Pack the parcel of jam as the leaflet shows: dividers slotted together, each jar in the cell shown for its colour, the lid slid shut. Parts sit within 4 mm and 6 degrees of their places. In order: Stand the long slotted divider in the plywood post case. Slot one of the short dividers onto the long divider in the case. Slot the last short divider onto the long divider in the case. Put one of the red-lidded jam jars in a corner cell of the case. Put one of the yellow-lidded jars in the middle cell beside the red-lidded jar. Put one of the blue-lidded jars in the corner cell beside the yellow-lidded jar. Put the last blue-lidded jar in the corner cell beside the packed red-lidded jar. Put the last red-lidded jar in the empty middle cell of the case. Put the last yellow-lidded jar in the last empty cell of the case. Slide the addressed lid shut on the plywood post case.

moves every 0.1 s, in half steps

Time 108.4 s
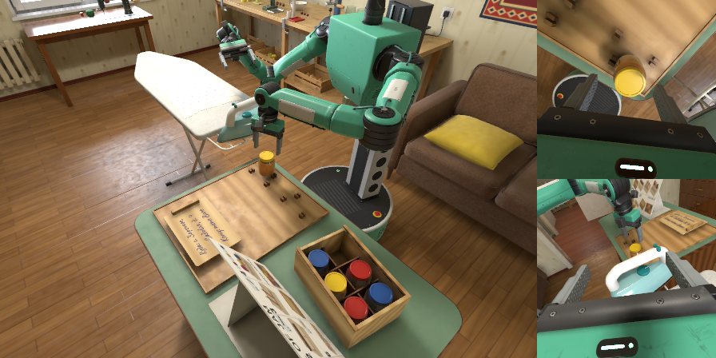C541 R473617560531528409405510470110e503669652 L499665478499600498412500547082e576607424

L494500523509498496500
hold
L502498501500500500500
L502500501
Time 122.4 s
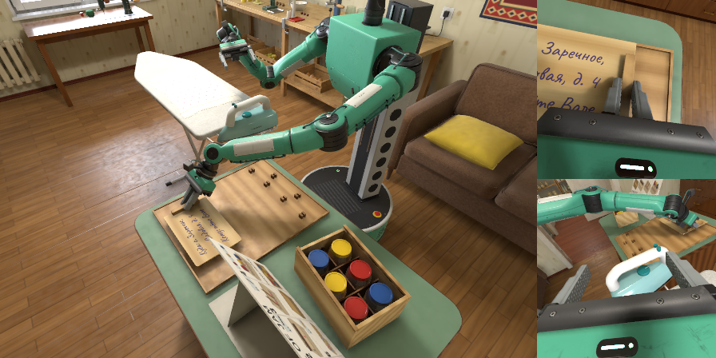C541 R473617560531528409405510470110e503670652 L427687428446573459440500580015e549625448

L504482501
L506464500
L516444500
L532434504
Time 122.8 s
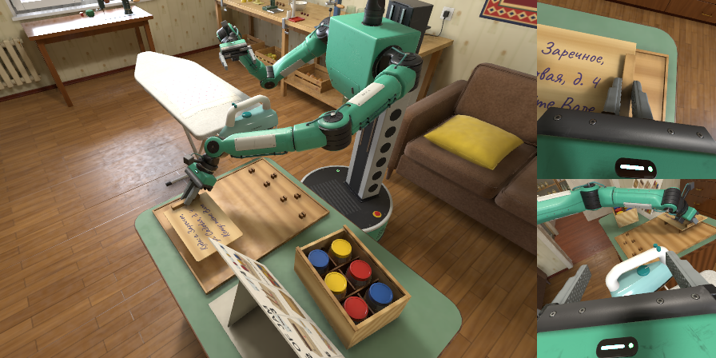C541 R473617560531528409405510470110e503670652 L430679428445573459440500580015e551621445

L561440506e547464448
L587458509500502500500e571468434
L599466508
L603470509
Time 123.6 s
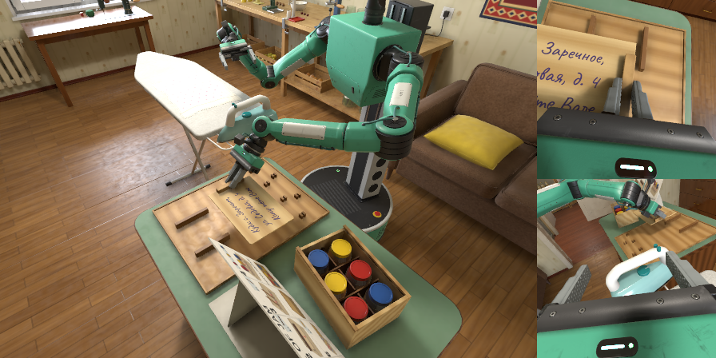C541 R473617560531528409405510470110e503669652 L470665432445573459440499580015e584612420

L607492510498502499500e580494472
L607500510e583496475
L603504511e577498481
L597508509e576502485
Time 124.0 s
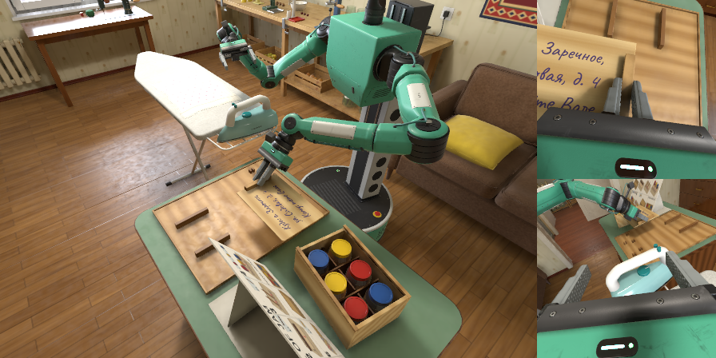C541 R473617560531528409405509470110e503669652 L493666434445573459441500581015e603610415

L573508507e554502492
L546506506
L522502504
L508498502
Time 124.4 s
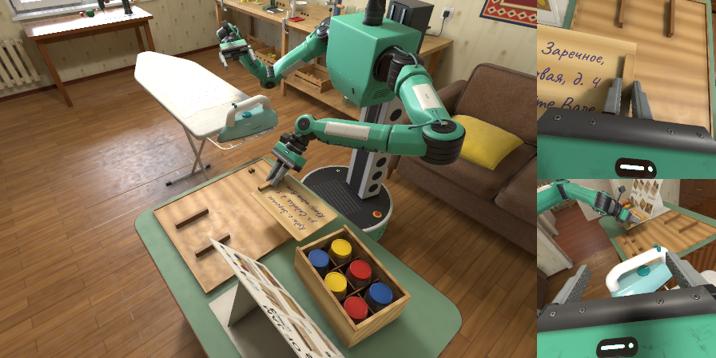C541 R473617560531528409405510470110e502670652 L501667434445573460441500581015e613610413

L503498503499500498500
hold
hold
L507498489
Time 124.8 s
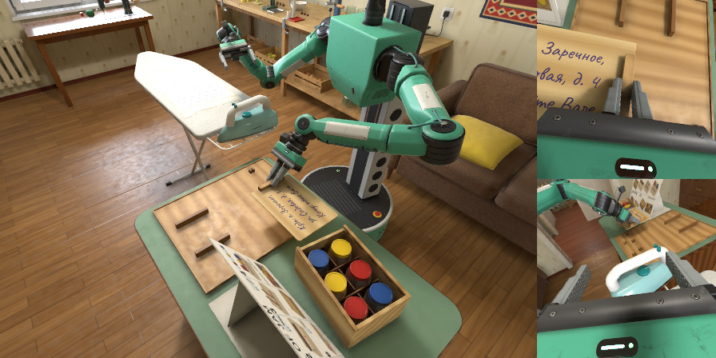C541 R473617560531528409405510470110e502670652 L502667434445573459441501581015e612610413

L512498478
L514498473
L512498476
L507502487500500500500
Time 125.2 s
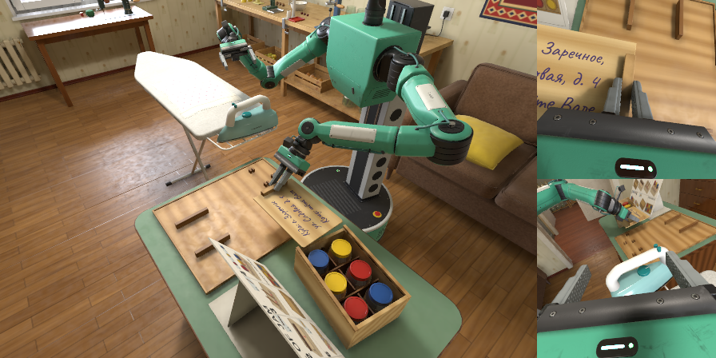C541 R473617560531528409405509470110e503670652 L504667429445573460441500581015e617610413

L505508497
L501510502
L501508502
L498504499
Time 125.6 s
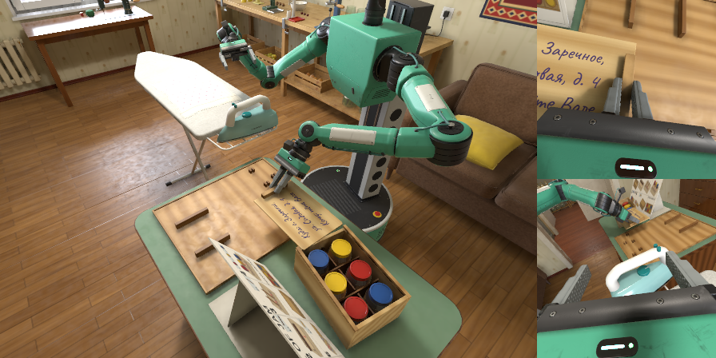C541 R473617560531528409405510470110e503670652 L504670429445573460441501581015e617611413

L496500499502502501500
L494498498
L499498498502502501500
L508498500502506501500
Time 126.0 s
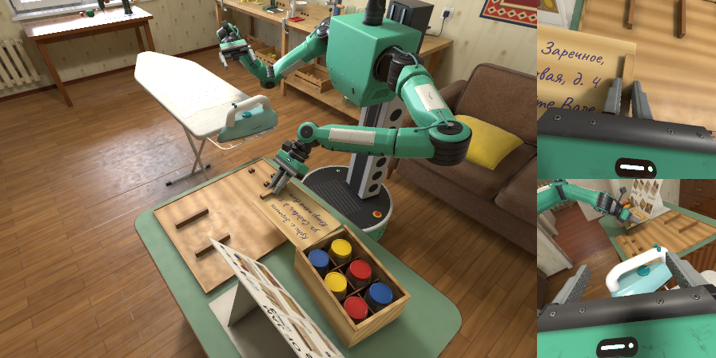C541 R473617560531528409405510470110e502670652 L503670428445573460442501581015e617611413

L521496506501512502500
L529496508499514502500
L530498506500514500500
L528500505500512500500
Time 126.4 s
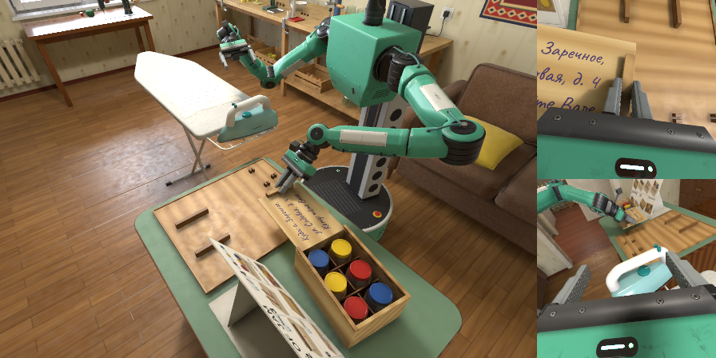C541 R473617560531528409405509470110e503670652 L509670429441573466451500587015e625611413

L526498503500512500500
L520496493
L515496481
L514498479
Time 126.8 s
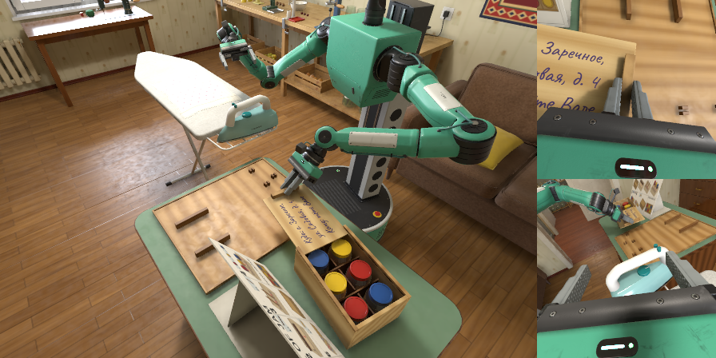C541 R473617560531528409405509470110e502670652 L513670427440573469454500589015e631610413

L511498480e515490500
L507498487
L503496497501500502500
hold
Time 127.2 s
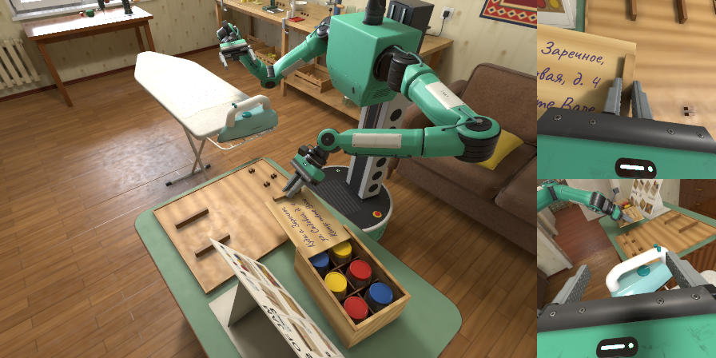C541 R473617560531528409405509470110e503669652 L514670424440573469454500589015e634609413

L501498502
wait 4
L501498504
hold
L499498502
hold
L503498495
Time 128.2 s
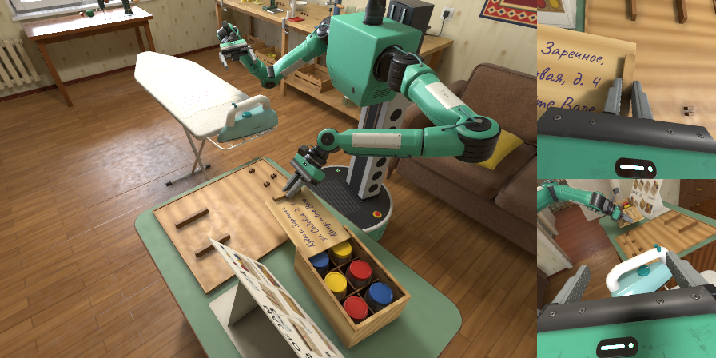C541 R473617560531528409405509470110e503669652 L514670424440573469454500589015e634609413

L510498484
L519498466
L531496446
L536496435
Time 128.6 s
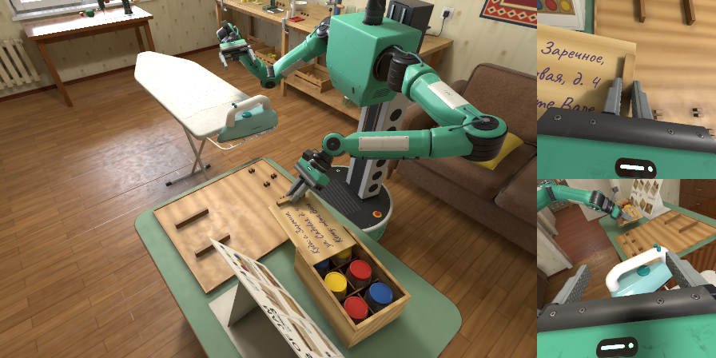C541 R473617560531528409405510470110e503669652 L517670419440573469455500589015e640608414

L537496429
L537496429
L537496431
L536496435
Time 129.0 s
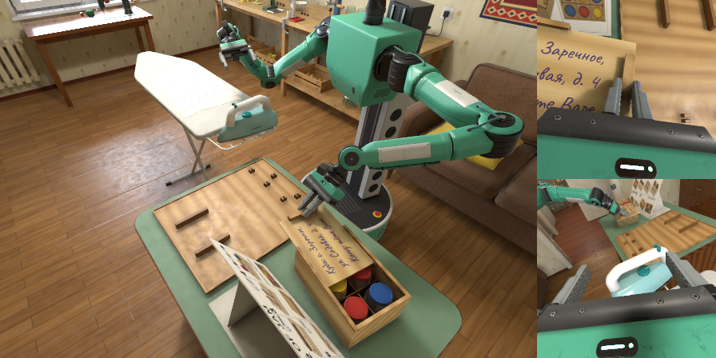C541 R473617560531528409405509470110e503669652 L525669402439573470455499589015e650608416

L536498435498500499500
L535498437
L533496438
L529496446
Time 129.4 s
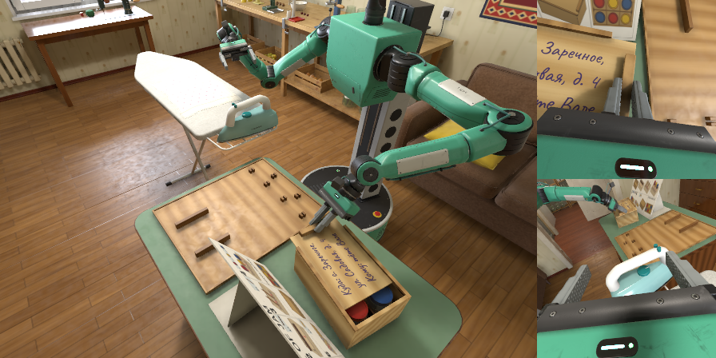C541 R473617560531528409405509470110e503669652 L533669388439573470455499589015e656607418

L522496462
L517496476
L511496480
L507496487
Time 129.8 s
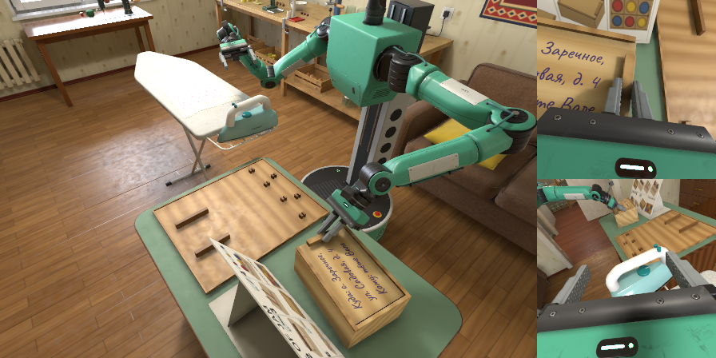C541 R473617560531528409405509470110e503669652 L536669380439573470455499589015e658607419

hold
hold
hold
L502498499498500499520
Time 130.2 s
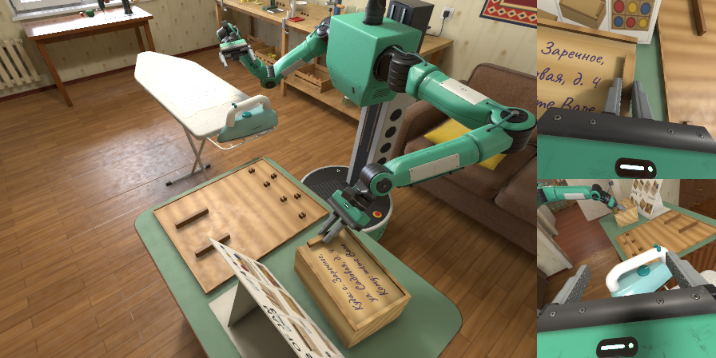C541 R473617560531528409405510470110e503669652 L537669380439573470455499589015e658607419

hold
hold
hold
hold
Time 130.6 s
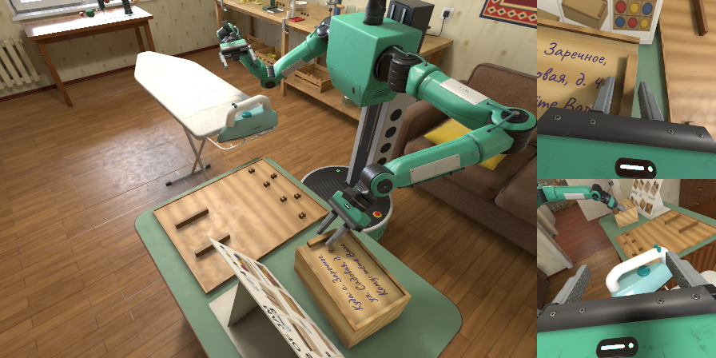C541 R473617560531528409405509470110e503669652 L537669379439573470455500589035e658607419

hold
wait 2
L501496504
hold
hold
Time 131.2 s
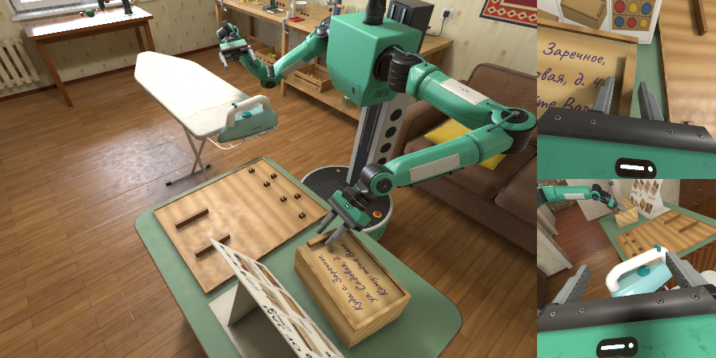C541 R473617560531528409405509470110e503669652 L537669380439573470455500589035e658607419

hold
L503484503
L509470506500500500507
L520450511
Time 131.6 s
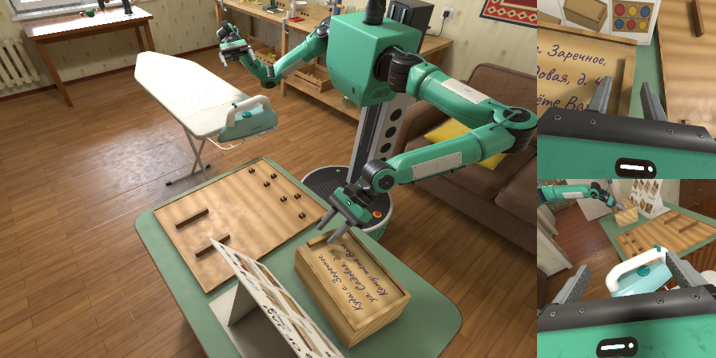C541 R473617560531528409405510470110e503669652 L538665380439573470455500589042e659606420

L529432516500500500521
L538422520501500498500
Re499498498 L543422524501500496520e539506519
L547424525502500494500
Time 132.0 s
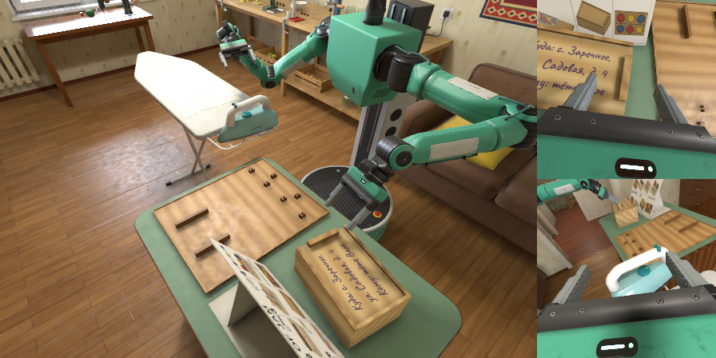C541 R473617560531528409405509470110e503669652 L546649385441575470455500589083e668606424

L545428524503500495507
L534448519
L519468513501500498500
L509484506
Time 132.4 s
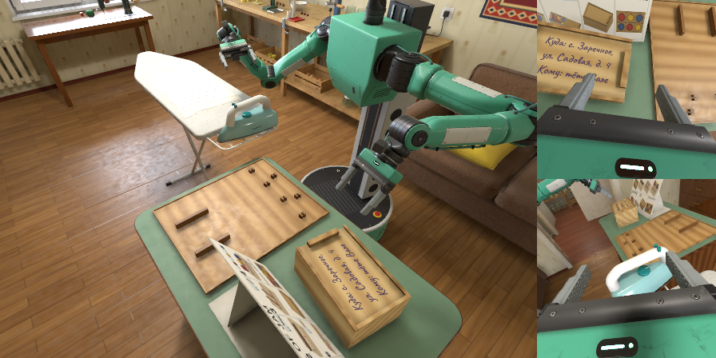C541 R473617560531528409405509470110e503669652 L552640388442576471455500589090e674606427

L503492503
hold
hold
hold
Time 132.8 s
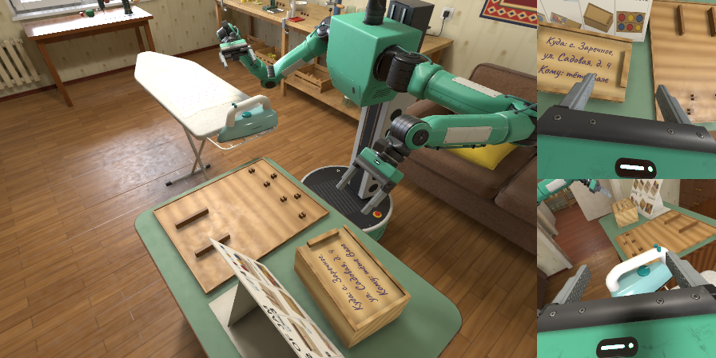C541 R473617560531528409405509470110e503669652 L553639388443576471455500589090e674606427

hold
hold
hold
hold
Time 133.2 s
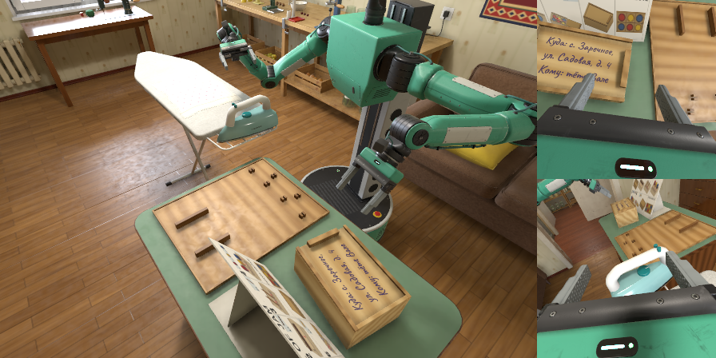C541 R473617560531528409405509470110e503669652 L553639388443576471455500589090e674606427

done
